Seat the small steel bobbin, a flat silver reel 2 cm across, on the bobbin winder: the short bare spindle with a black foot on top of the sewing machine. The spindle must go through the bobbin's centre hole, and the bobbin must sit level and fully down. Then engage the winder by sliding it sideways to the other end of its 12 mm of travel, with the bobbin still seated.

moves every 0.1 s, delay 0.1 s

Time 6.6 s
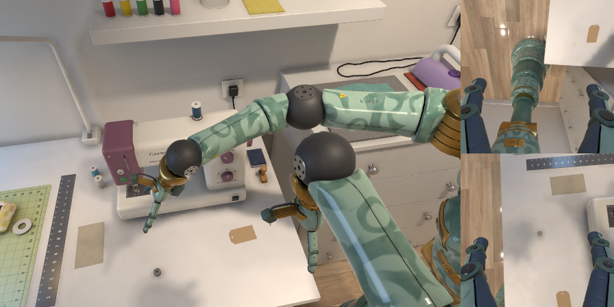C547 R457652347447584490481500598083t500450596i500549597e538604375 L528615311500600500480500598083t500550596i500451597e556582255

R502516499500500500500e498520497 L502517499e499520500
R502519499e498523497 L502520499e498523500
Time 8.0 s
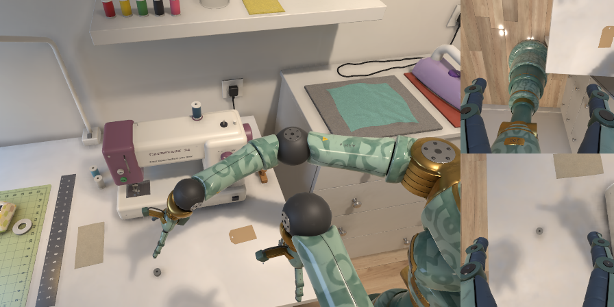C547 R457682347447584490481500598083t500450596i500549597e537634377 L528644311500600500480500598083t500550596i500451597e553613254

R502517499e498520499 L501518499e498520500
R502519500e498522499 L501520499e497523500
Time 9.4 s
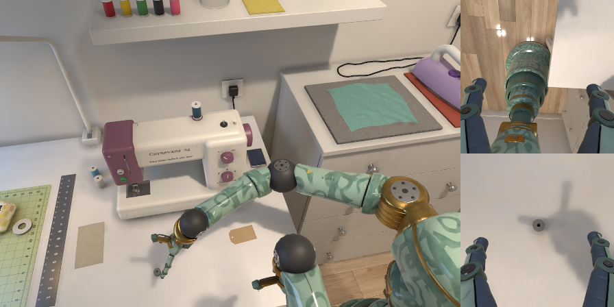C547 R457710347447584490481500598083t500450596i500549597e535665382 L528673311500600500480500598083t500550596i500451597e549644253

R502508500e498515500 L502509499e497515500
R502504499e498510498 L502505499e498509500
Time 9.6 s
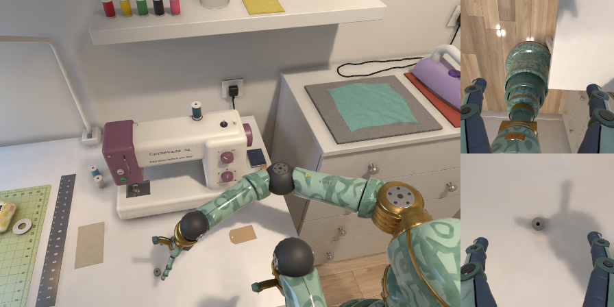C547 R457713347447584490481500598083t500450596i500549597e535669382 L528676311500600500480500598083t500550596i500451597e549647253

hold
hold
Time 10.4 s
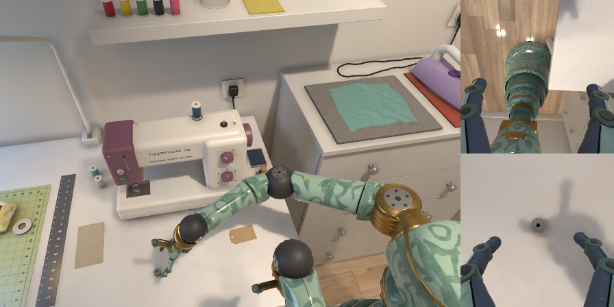C547 R456716347447584490481500598059t500465596i500535597e535671381 L528676311500600500480500598083t500550596i500451597e549648253

R497512499t500505500i500488500
R496513499t500505500i500495500
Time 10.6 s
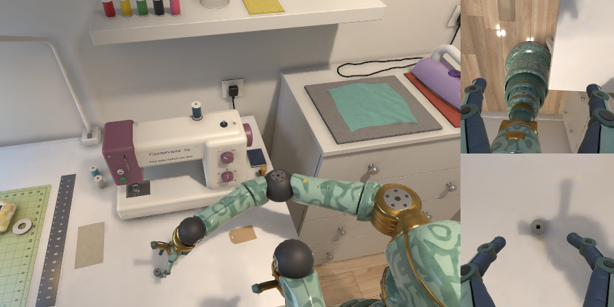C547 R454719346447584490481500598049t500468596i500528597e534672379 L528676311500600500480500598083t500550596i500451597e549648253

R496514499t500506500i500495500
R496513498t500507500i500496500
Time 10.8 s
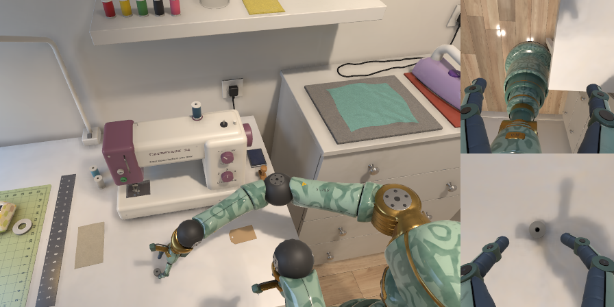C547 R453722346447584490481500598043t500471596i500525597e533674376 L528676311500600500480500598083t500550596i500451597e549648253

R497512498t500499500i500494499
R498510498t500512498i500477493
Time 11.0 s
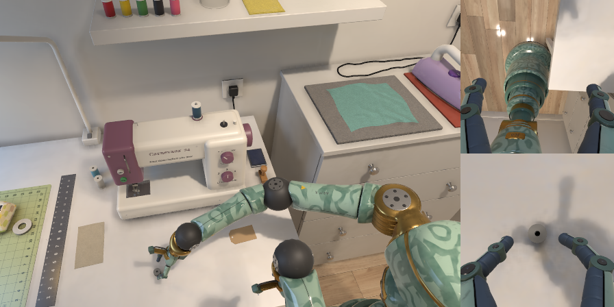C547 R452725346447584490481500598036t500474596i500520596e533675374 L528676311500600500480500598083t500550596i500451597e549648253

R499508499t500505499i500494499
R500506500t500517496i500484494
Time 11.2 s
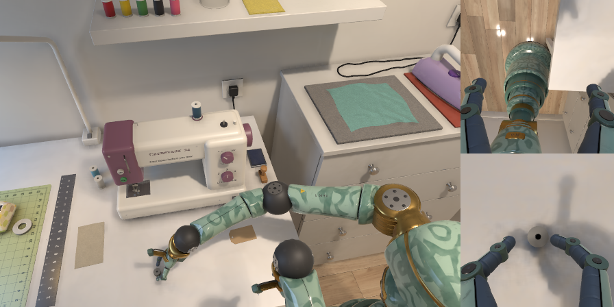C547 R451727346447584490481500598018t500481595i500510594e533676372 L528676311500600500480500598083t500550596i500451597e549648253

R500505499t500497501i500512503
R501505499i500516504
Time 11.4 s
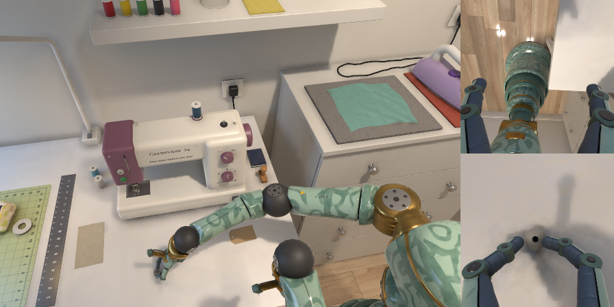C547 R451727346446584490481500598011t500485594i500507592e532677371 L528676311500600500480500598083t500550596i500451597e549648253

R502504499t500491502i500521505
R502505500t500497501i500521506
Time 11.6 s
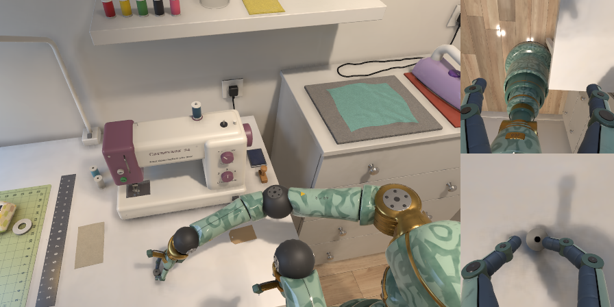C547 R451727346446584490481500598025t500478596i500513593e532677370 L529676311500600500480500598083t500550596i500451597e549648253

Ri500521505
Ri500521505
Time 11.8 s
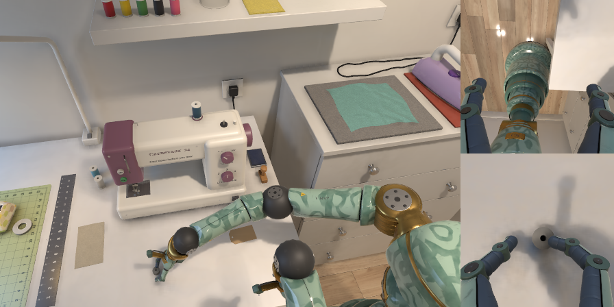C547 R451727346446583490481500598028t500477597i500516593e532677370 L529676311500600500480500598083t500550596i500451597e549648253

Ri500521504
Ri500520504
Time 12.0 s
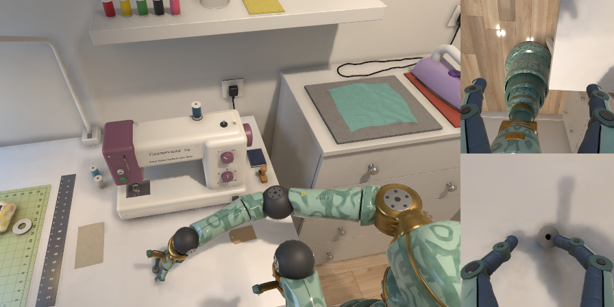C547 R450727345446583490481500598033t500478597i500521595e532677370 L528676311500600500480500598083t500550596i500451597e549648253

hold
hold
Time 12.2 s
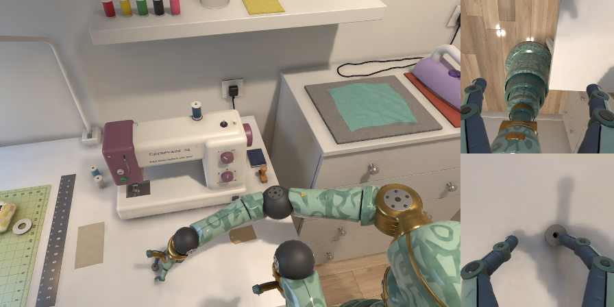C547 R450726345445583490481499598039t500478597i500528596e532677370 L529676310500600500480500598083t500550596i500451597e549648253

R503508501
Ri500503503
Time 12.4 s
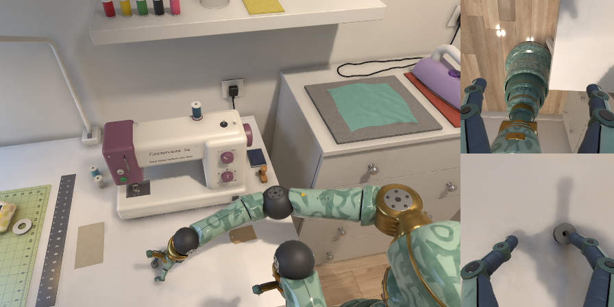C547 R451728346446584491481499598051t500478597i500540597e532677370 L528676311500600500480500598083t500550596i500451597e549648253

Ri500493503
Ri500486500
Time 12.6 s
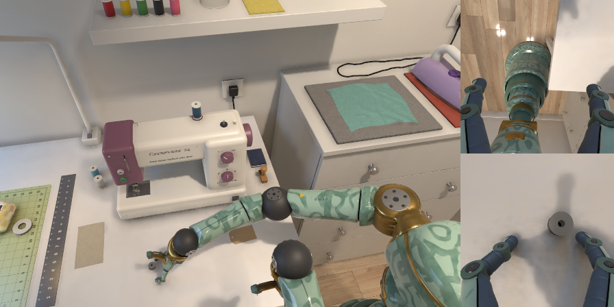C547 R450729346447584490481500598050t500478597i500538599e532677370 L528676311500600500480500598083t500550596i500451597e549648253

Rt500510497i500489500
Rt500523491i500468494
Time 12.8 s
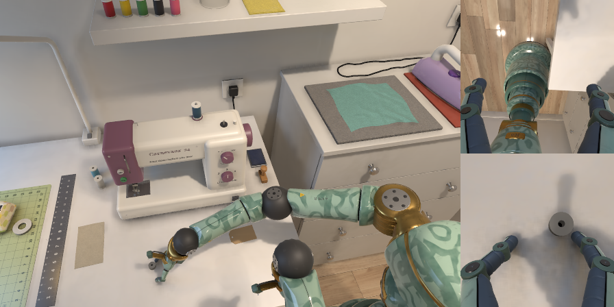C547 R451729346447584490481500598040t500480596i500531598e532677370 L528676311500600500480500598083t500550596i500451597e549648253

Rt500530482i500455478
Rt500520488i500459474
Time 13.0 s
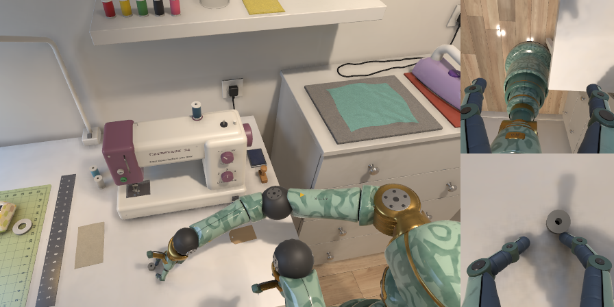C547 R451729346447584490481500598000t500501587i500505592e532677370 L528676311500600500480500598083t500550596i500451597e549648253

Rt500478508i500515503
hold
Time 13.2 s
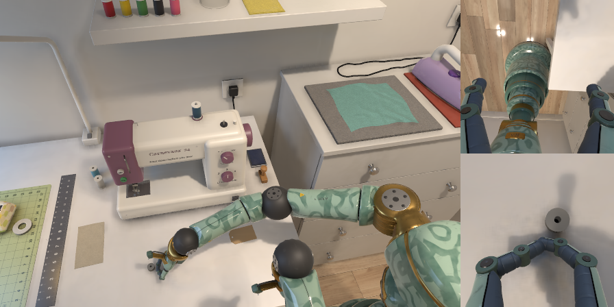C547 R451729346447584490481500598000t500498589i500505592e532677370 L528676311500600500480500598083t500550596i500451597e549648253

hold
hold
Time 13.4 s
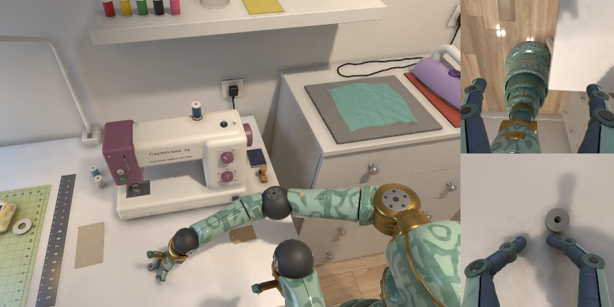C547 R451729346447584490481500598030t500479596i500520596e532677370 L528676311500600500480500598083t500550596i500451597e549648253

R503494500
R503489500t500495500i500506500
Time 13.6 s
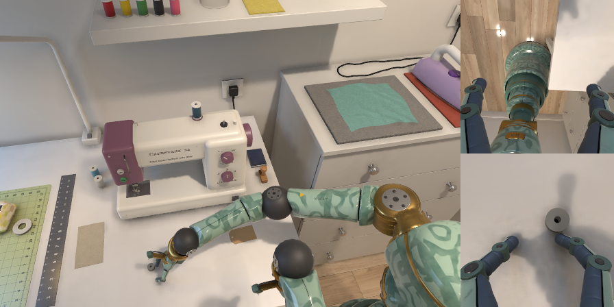C547 R451728346447584490481500598033t500478596i500521596e532677371 L528676311500600500480500598083t500550596i500451597e549648253

R502486502
R500486504
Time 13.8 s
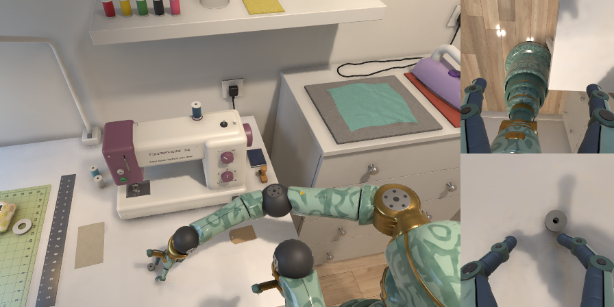C547 R451725347447584490481500598040t500474596i500525596e533676372 L528676311500600500480500598083t500550596i500451597e549648253

R497490505
R495495507
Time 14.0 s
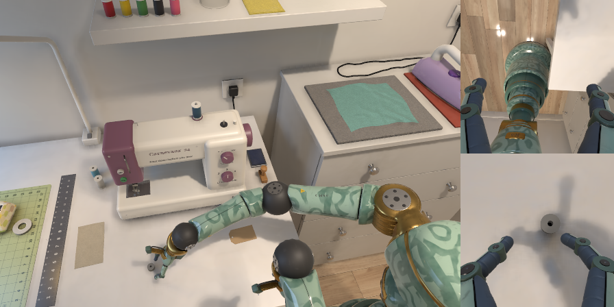C547 R450723348447584490481500598042t500473596i500526596e532675372 L528676311500600500480500598083t500550596i500451597e549648253

R495498506
R497500505
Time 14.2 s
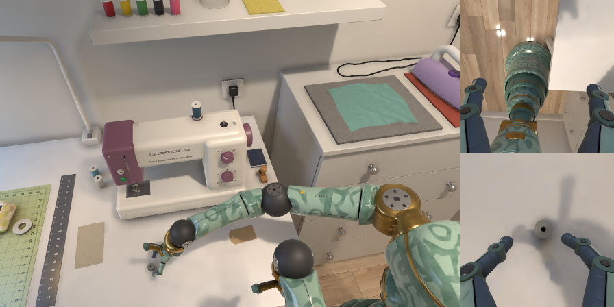C547 R448723349447584490481500598042t500473596i500526596e532675370 L528676311500600500480500598083t500550596i500451597e549648253

hold
R502499501
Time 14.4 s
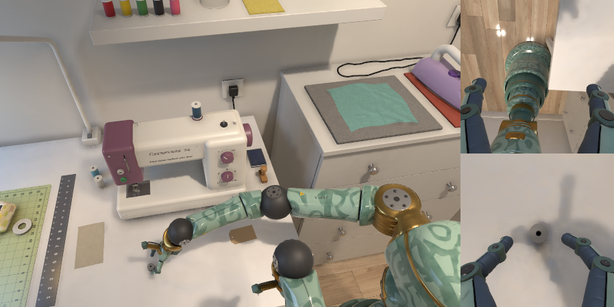C547 R447724350447584490481500598042t500473596i500526596e531675369 L528676311500600500480500598083t500550596i500451597e549648253

hold
hold
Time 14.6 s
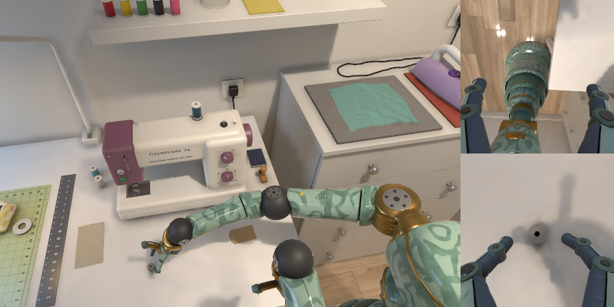C547 R447724350447584490481500598042t500473596i500526596e531675369 L528676311500600500480500598083t500550596i500451597e549648253

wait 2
R502498499
hold
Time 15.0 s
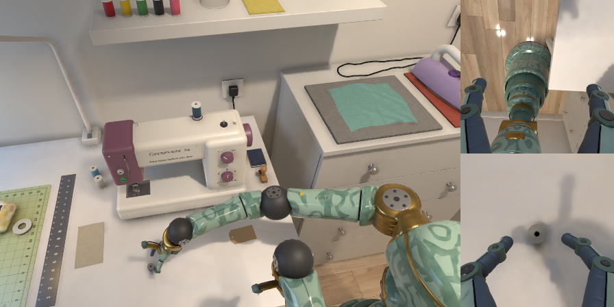C547 R447724350447584490481500598042t500473596i500526596e531675368 L528676311500600500480500598083t500550596i500451597e549648253

hold
hold
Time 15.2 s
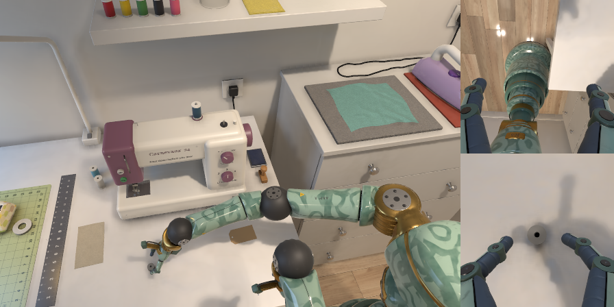C547 R447723350447584490481500598042t500473596i500526596e531675368 L528676311500600500480500598083t500550596i500451597e549648253

R501502499500500502500t500504500i500494500
R500506499500500503500t500515497i500478495
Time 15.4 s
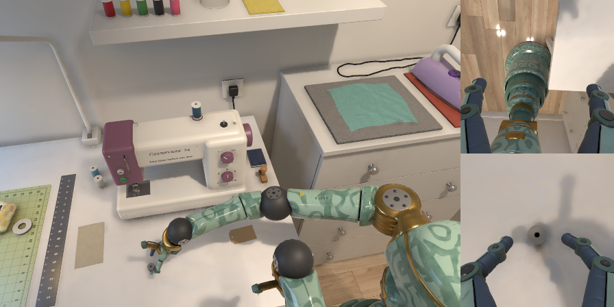C547 R447724350446583490481500598040t500474596i500525596e531675368 L528676311500600500480500598083t500550596i500451597e549648253

R501508498499500504500t500506499i500492499
R501507499499500504500t500517495i500478492
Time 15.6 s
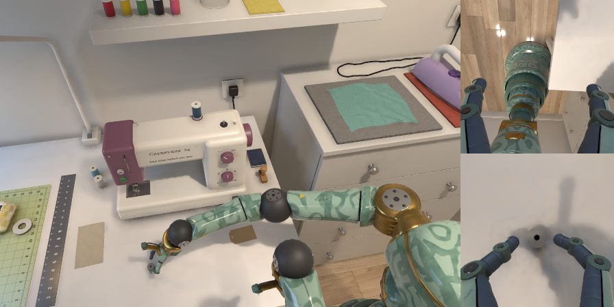C547 R446726350444582489481500598019t500483595i500513594e532677367 L528676311500600500480500598083t500550596i500451597e549648253

R501506500499500504500t500495502i500509503
R501504499499500504500i500511503
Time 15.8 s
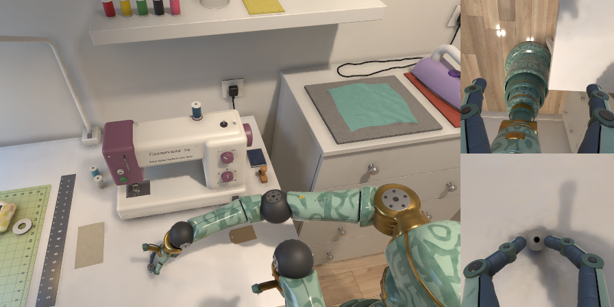C547 R446727350441580488481501598011t500488594i500509594e532678367 L528676311500600500480500598083t500550596i500451597e549648253

Rt500489503i500514503
Rt500491502i500506501
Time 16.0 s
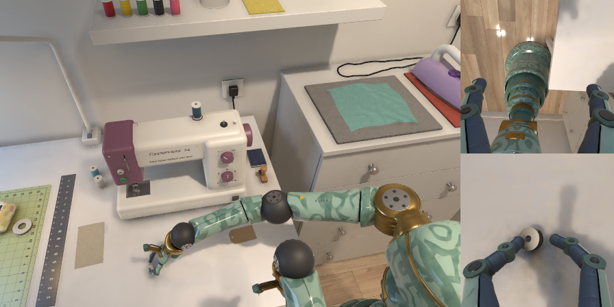C547 R446728350440579488481501598029t500479596i500520597e532678367 L528676311500600500480500598083t500550596i500451597e549648253

Rt500497500
Rt500501500
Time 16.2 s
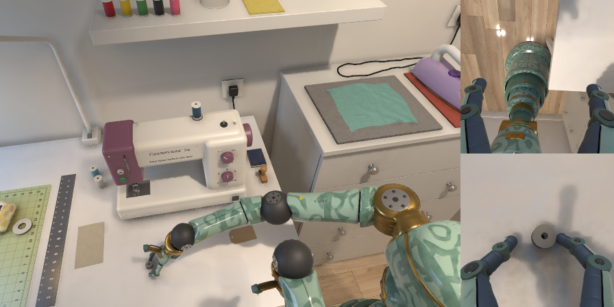C547 R445728350440579488481501598035t500476597i500522597e532679367 L528676311500600500480500598083t500550596i500451597e549648253

hold
hold
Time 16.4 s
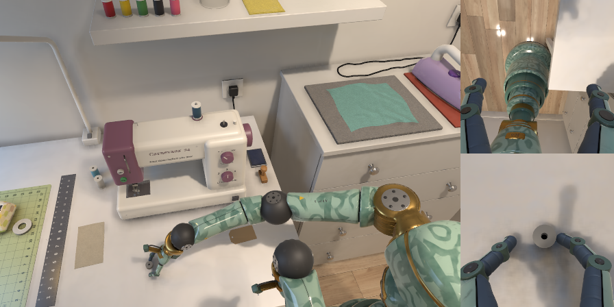C547 R445728350440579488481501598034t500477597i500522597e532679367 L528676311500600500480500598083t500550596i500451597e549648253

R502499501
R501499503
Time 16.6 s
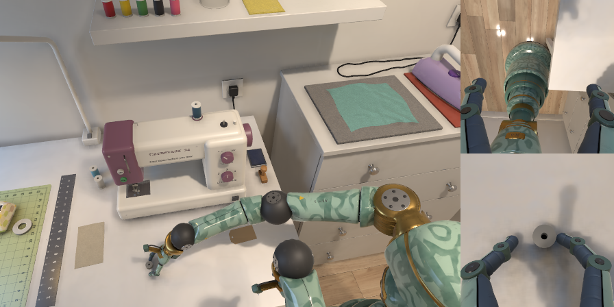C547 R445728350440579488481501598033t500478597i500522597e532679367 L528676311500600500480500598083t500550596i500451597e549648253

R500498503
R500498502
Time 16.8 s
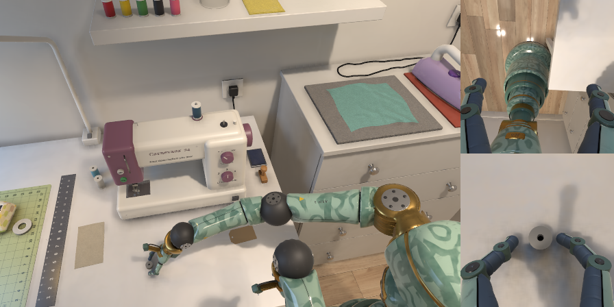C547 R445728351440579488481501598033t500478597i500522597e532679366 L528676311500600500480500598083t500550596i500451597e549648253

hold
hold
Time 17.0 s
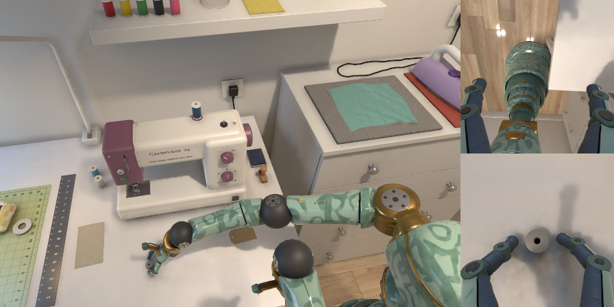C547 R444729351440579488481501598033t500478597i500522597e531679364 L528676311500600500480500598083t500550596i500451597e549648253

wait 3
R504498500
hold
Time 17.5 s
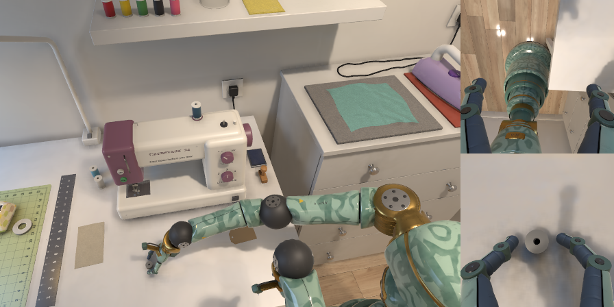C547 R444728351440579488481501598033t500478597i500522597e532679364 L528676311500600500480500598083t500550596i500451597e549648253

hold
R504498499
